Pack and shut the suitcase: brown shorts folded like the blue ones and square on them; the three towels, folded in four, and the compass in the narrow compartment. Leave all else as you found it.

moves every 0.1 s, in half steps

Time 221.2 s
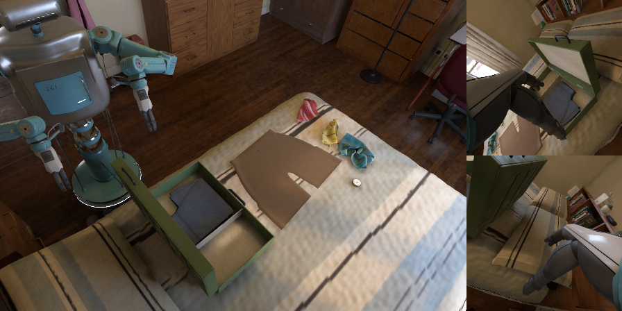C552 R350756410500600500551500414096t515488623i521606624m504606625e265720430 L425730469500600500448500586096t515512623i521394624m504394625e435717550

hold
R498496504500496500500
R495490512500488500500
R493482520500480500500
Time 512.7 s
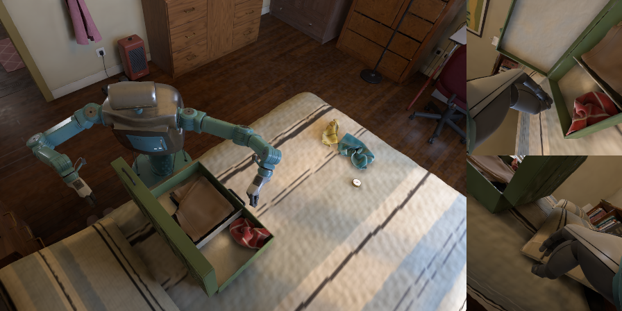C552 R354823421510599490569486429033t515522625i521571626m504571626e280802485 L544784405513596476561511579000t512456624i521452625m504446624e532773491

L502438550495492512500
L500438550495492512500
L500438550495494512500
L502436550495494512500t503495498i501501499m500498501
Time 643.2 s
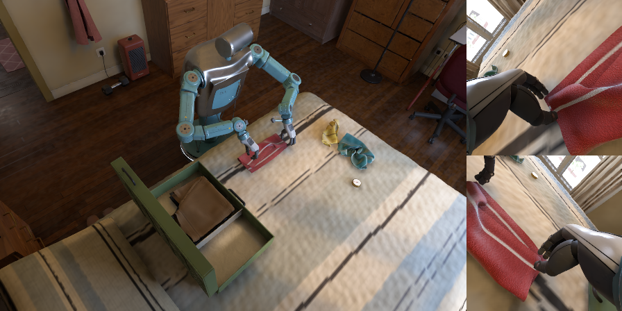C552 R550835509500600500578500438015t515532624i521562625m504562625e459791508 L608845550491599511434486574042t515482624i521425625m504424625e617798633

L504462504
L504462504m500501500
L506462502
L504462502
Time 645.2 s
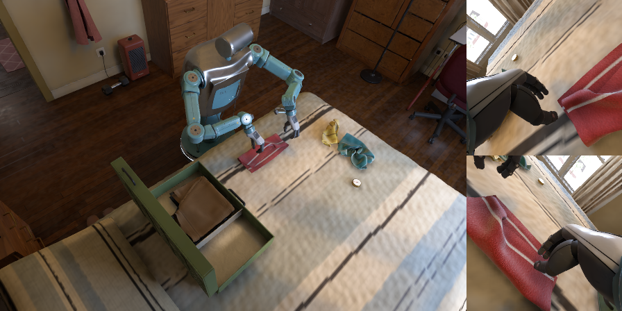C552 R559836523500600500578500438015t515532624i521562625m504562625e471794510 L610830551491599511434486574042t515482624i521425625m504425625e620791633

R523512527500502500500
R525518523
R527520521
R527520521
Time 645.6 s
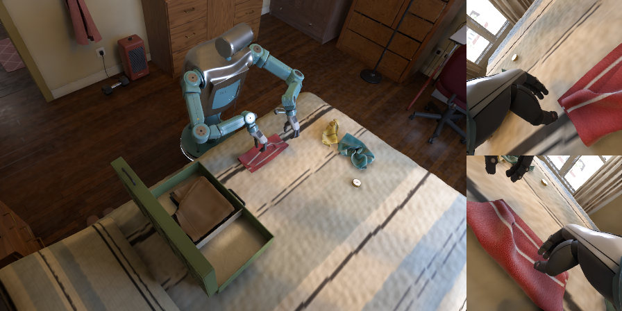C552 R565840528500600500578500437016t515532624i521562625m504562625e478797513 L610830551491599511434486574042t515482624i521425625m504425625e620791633

R527520521
R525522519
R521526513
R518528507
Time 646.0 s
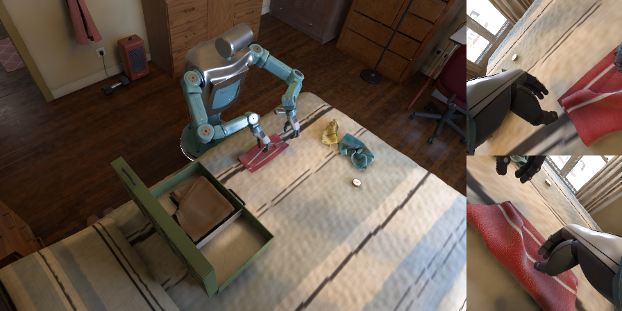C552 R570845532500600500578500437016t515532624i521562625m504562625e483800516 L610830551491599511434486574042t515482624i521425625m504425625e620791633

R512526503e510504506
R506522500
R504512498
hold
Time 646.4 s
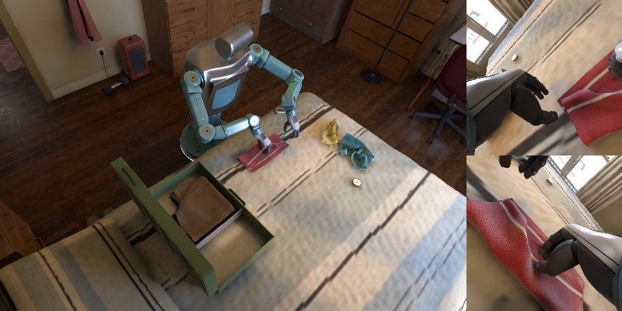C552 R571849532500600500578500437016t515531624i521562625m504562625e485801517 L610830551491599511434486574042t515482624i521425625m504425625e620791634

hold
R500500496
R502500492
R505502486
R505502482m500501501
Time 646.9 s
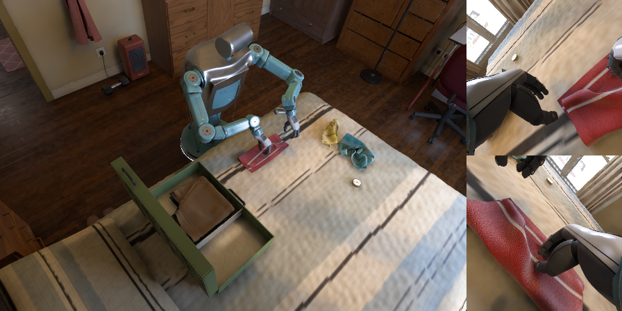C552 R572849530500600500578500437015t515531624i521561625m504562625e484801517 L610830551491599511434486574042t515482624i521425625m504425625e620791634

R505500482
R505500482i500501501
R507502482500498500500
R507502482t501501500m499500500
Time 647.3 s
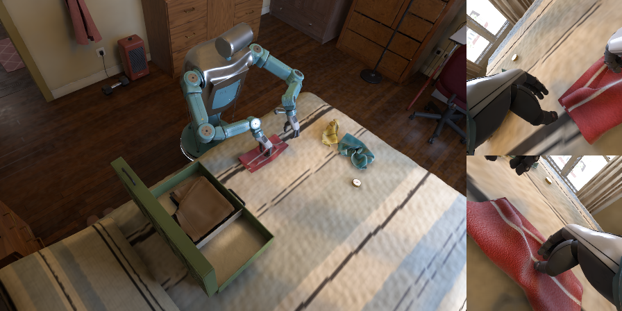C552 R573849527500600500578500438016t515531624i521561626m504562625e484800516 L610830551491599511434486574042t515482624i521425625m504425625e620791634

R505500482
R505500480
R507502482i499502500
R507502484m500501501
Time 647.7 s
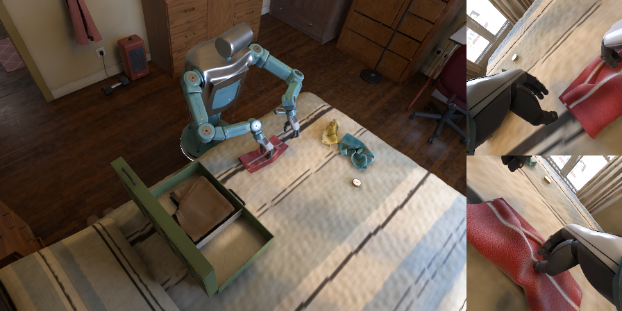C552 R574849523500600500578500438015t516531624i521561626m503562625e484799516 L610830551491599511434486574042t515482624i521425625m504425625e620791634

R505500486t499501501
R503500488i500502500
R502502494t499501500m501501500
Ri501501500
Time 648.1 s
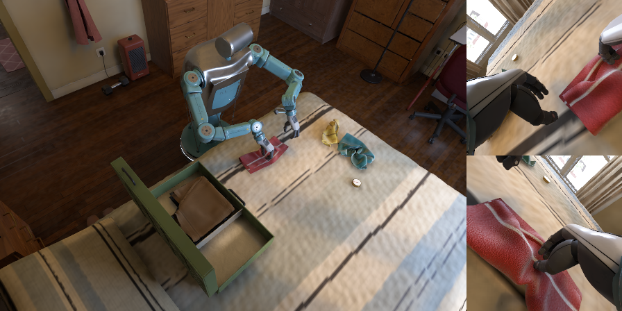C552 R575849521500600500578500438015t516532625i520563625m504562626e484799516 L610830551491599511434486574042t515482624i521425625m504425625e620791634

Rt499500499
R500502500
Rm500502500
R500500500t499497500i500503500m500504500 Lt500497500i500502500m500502500
R498492498t499493500i500507500m500508500 L498502500498500500500t500495500i500505500m500505500
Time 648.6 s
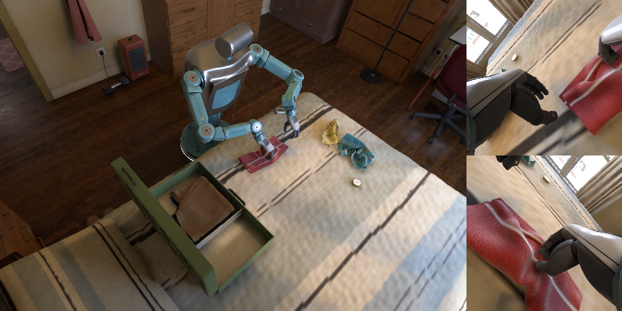C552 R575849521500600500578500438017t515531624i521563625m504563625e484799516 L610830551491599511434486574041t515481624i521425625m504426625e620791634

R496482496500502502500t499492500i500508500m500509500 L496504498496500498500
R494472496m500505500 L492506498496500496500t500496500i500504500m500505500
R492464496502504500500t500499500i500501500m499500500 L490508498494500496500t500499500i500501500m500500501
R488464493502504500500t501501500i500498500m500498500 L490510496494500496500t500496500i500503500m500501500
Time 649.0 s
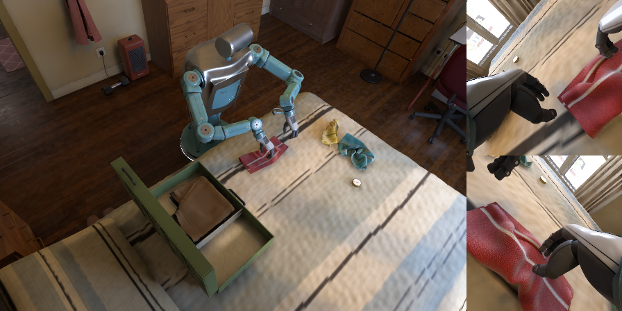C552 R573843520500600500577500436031t514524624i521570625m504570625e484797514 L608831550493600507434490575031t516476624i521430625m504431625e620792634

R486468491500504500500m500498500e493480488 L490510496494500496500t500499500i500502500m500501500
R481478485500506500500 L490510496t500496499i500502499m500503499
R473490479500506500500i500499500m500499500 L492512498498500498500t500490498i500506499m500505499
R469496476500506500500 L492512496498500498500t500499500i500501500m500501500
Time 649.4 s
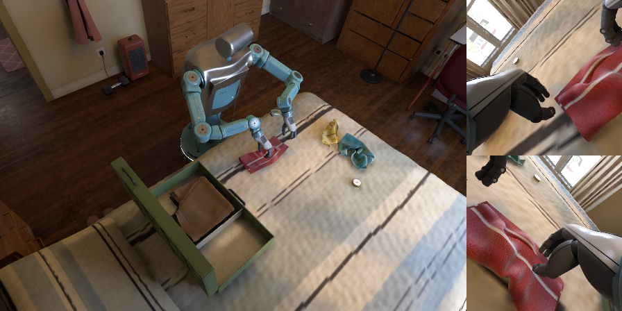C552 R568839517500600500574500433028t515525624i521568625m504568625e480794512 L606834549496600504434494575020t516470623i521435624m504434625e619794634

R469498474500506500500 L492512496496500498500t500496500i500503500m500501500
R469498474500506500500 L492512496496500498500t499505501i500497501m500498501
R467498474500506500500 L492512496498500498500
R467498476500506500500 L492512496498500496500
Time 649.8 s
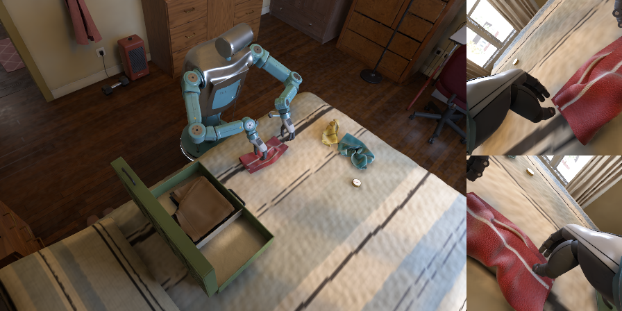C552 R561838511500600500571500430027t515525624i521568625m504568625e473794510 L605836548498600502434497575025t515473624i521433625m504433626e618796634

R469502476500506502500 L492512496m500499500
R471510479500506502500 L490516494498500498500t500501500
R473520479500506500500 L488522491
R475524479500506500500e472500499 L488526491498500498500
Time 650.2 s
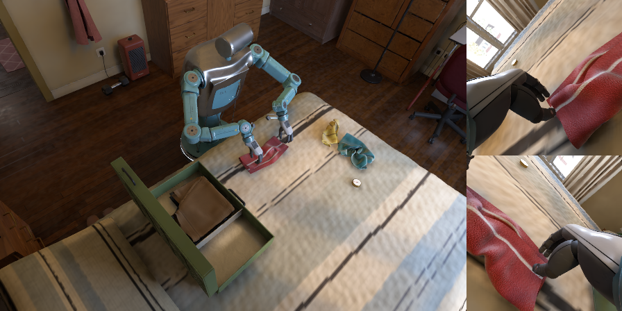C552 R555841507500600500568500427027t515525624i521568625m504568625e467794509 L603840547499600501434498575027t515474624i521432625m504432626e616798632

R475526481500506500500e474500499 L490526492
R481528487 L492528494498500500500
R484534491 L492532496
R492530496 L496530498
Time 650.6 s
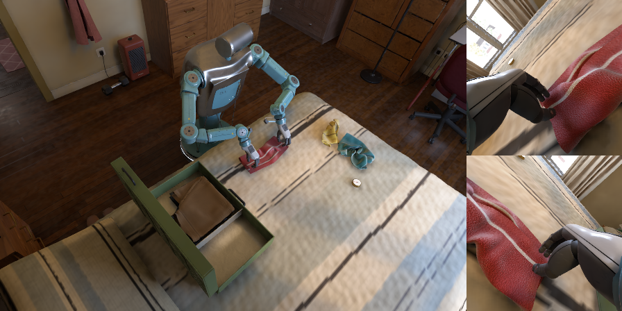C552 R552847504500600500567500425027t515525624i521568625m504568625e463795510 L601847546499600500434499575027t515474624i521432625m504432626e614801632

R496524498 L498524498
R500512500
hold
L498502500
hold
Rt500501500
R498504500 L502502500
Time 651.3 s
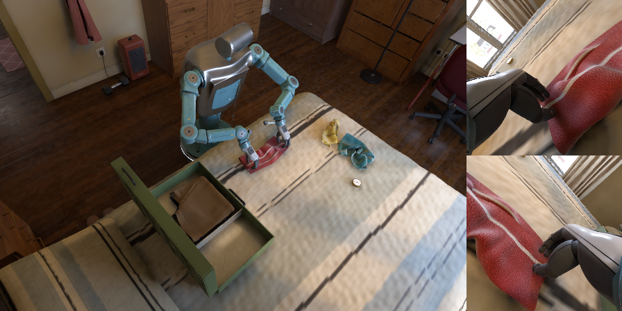C552 R551849504500600500567500425027t515525624i521568625m504568625e462797510 L601849545500600500434500575027t515474624i521432625m504432625e614802632

R496504498 L504502502t501500501
R494502496500502500500 L504504504
R492504494 L506504506
R492504494 L508504506500500498500
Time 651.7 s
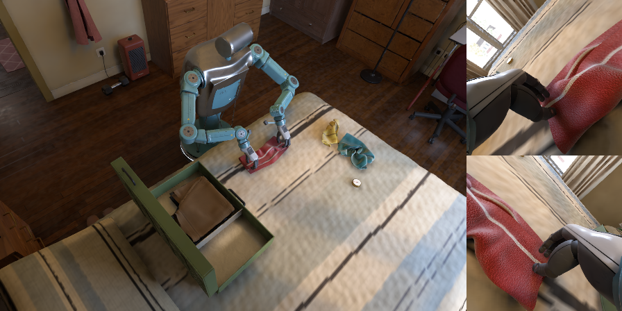C552 R551849503500600500566500425027t516526624i521568625m504568625e461797510 L601849546499600500434500575026t516473625i521432625m504432625e614802632

R492504494i500501501m500501501 L510504506t499501500
R492504492 L510504506
R492504492 L510504506500500500500t498501500e508492508
R490504492t498500500 L510504506
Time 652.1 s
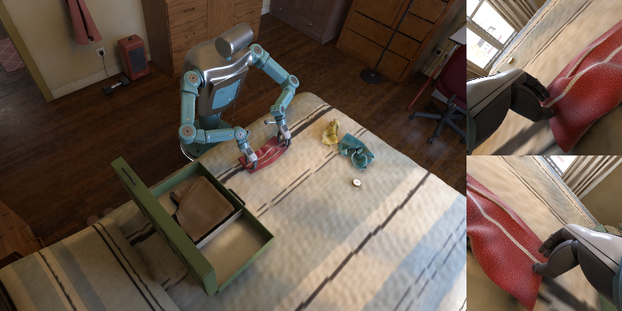C552 R550849502500600500566500425027t516526624i521568626m504568626e460796510 L603849547500600499434500575027t517474625i521432625m504432625e615802634

R490504494 L510504508
R492504494t498499500 L508506506t497501500
Ri499500499 L508506506t497501500
Rm499500500 Lt497501499
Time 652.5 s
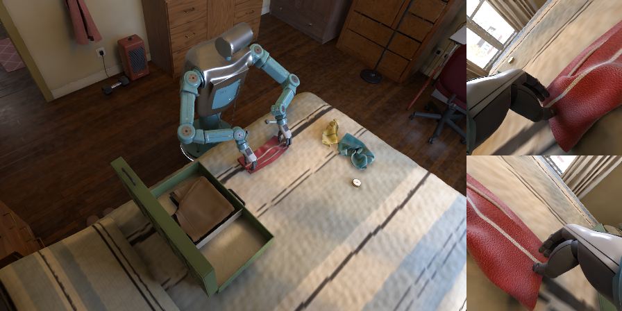C552 R549849502500600500566500425027t516527624i521568626m504568626e459796510 L603849548500600499434501575027t516474625i521432625m504432625e616801635

R496506496
hold
R496504498t498499500 Lt497501500m499500500
R496502498t498496500i501503500m500503500 L504502502
R498488498500498502500t498489500i501510500m500510500 L506488504
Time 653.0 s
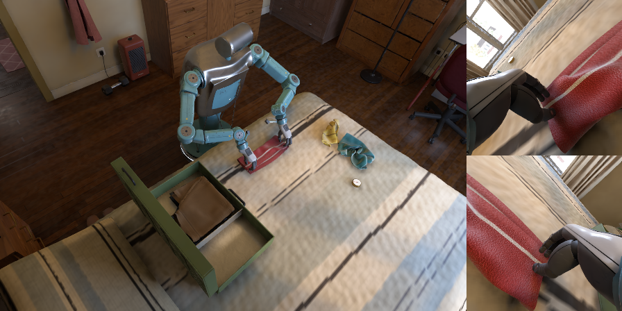C552 R548849501500600500566500425027t515526624i521568625m504568625e459796510 L604849548500600499434500575027t515474624i521432625m504432625e616801635

R500472500500494502500t498483500i501515500m500516499 L508472508500500498500t498501500
R504450504500488500500t499485499i500513500 L509452510498500496500t499501500
R506440506500482500500t501495500i500505500m501505500 L509440512496500496500t502500500m501500500
R517454517500476502500t501501500i500499500m501499500 L513450517
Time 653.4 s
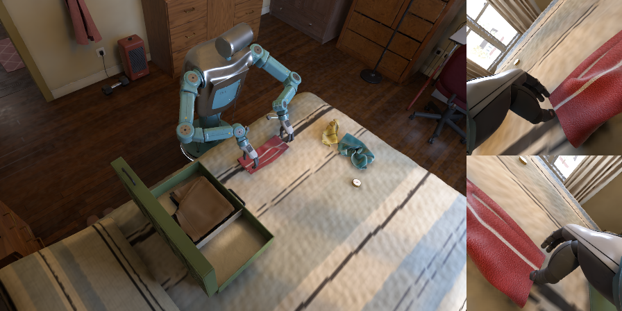C552 R549840502500600500572500431058t514510624i521583625m504583625e458792508 L606840550502600498434503575028t513475624i521432625m504432625e618798637

R529476529500470502500e518482493 L517470523
R534488536500468502500t501502500m500498500 L519480527500502498500t501499500
R534488534500468502500 L517480529
R534488534500468502500 L517482527498502498500
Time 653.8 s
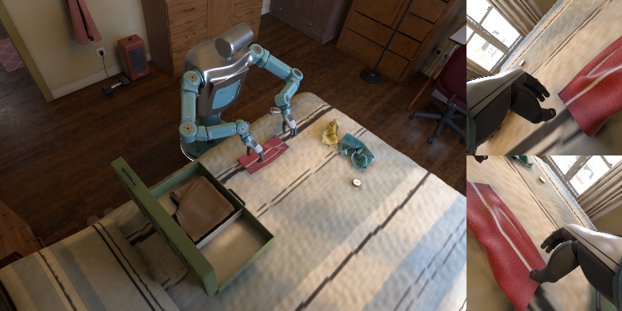C552 R555836508498600499586501449053t515513624i521581625m504581625e463789507 L609834556503600497435504576027t515475624i521432625m504432625e621795643

R534490536500466502500 L517482527498502500500
R532490536500466502500 L517482529
R532488536500468502500 L519482529500502500500e512478533
R534490536500468502500 L519482527
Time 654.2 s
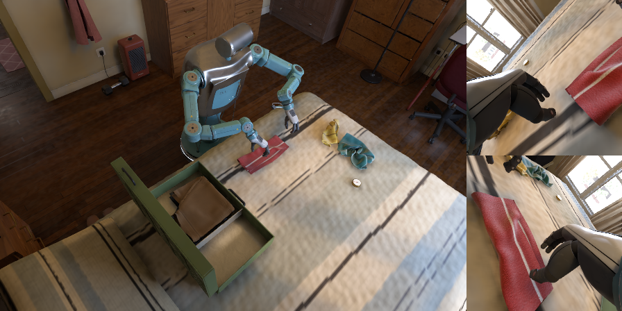C552 R562834516497600498596503471053t515513624i521581625m504580625e469788508 L613830562504600496436505577027t515474624i521432625m504432625e623792650

R534490534498468500500 L517482527498502498500
R534488534498468500500 L517482529498504498500
R534488536500466502500e538486504 L517482529
R536494536500466502500e542486506 L517484525500502500500
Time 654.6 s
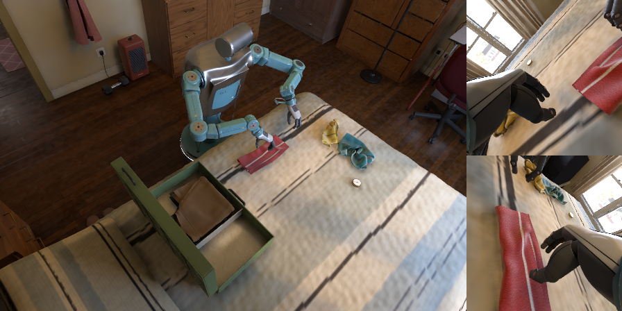C552 R570831523496600496600504495053t515513624i521581625m504580625e477786508 L617827567505600495438507578027t515474624i521432625m504432625e625788658

R538502538498468502500 L515488525
R538506540498468500500 L515490525500502500500
R540508540498468500500 L513492523
R540510540498468500500 L513492521
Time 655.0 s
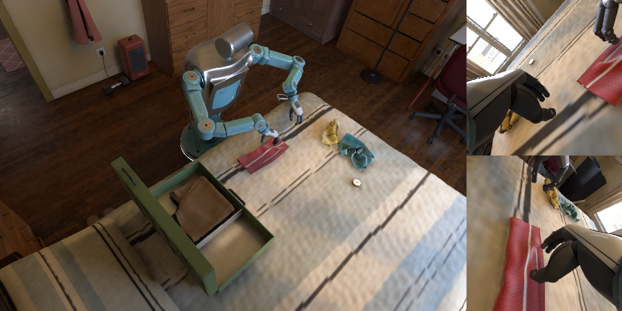C552 R578832532496600494598505519052t515513624i521581625m504580625e487786511 L620824572505600495439507579027t515474624i521432625m504432625e625786664

R542510540498468502500 L513494523500502500500
R540510540498468502500 L513492523
R540510540498468500500 L513492523498502500500
R540512540498466500500 L513492523
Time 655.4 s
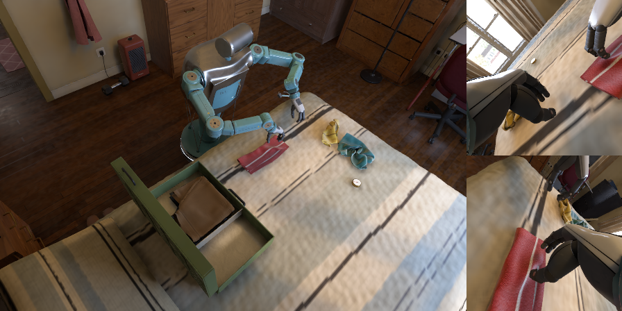C552 R587834540497600492591506542052t515513624i521581625m504580625e497787517 L622822577505600494440508579027t515474624i521432625m504432625e625783670

R540510540498466500500 L513492523
R542510540498468500500 L513492523500502498500
R540514538498470500500 L513492521
R531532530498478500500 L511494517
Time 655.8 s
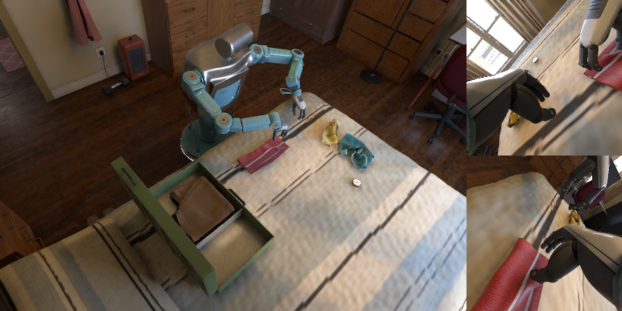C552 R596837548499600490578507562052t515513624i521581625m504580625e509787525 L625821582506600494441508580027t515474624i521432625m504432625e624781676

R519550519498488500500 L509498510
R511550511e513516523 L506500504
R508540506500498500500e509510516 L504500504
R504522502
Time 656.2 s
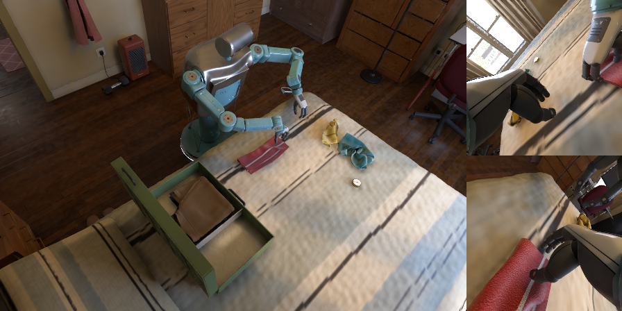C552 R599846551499599490574508567052t515513624i521581625m504580625e513790531 L627820583506600494441508580027t515474624i521432625m504432625e624779678

hold
hold
hold
R502502502
R506506506
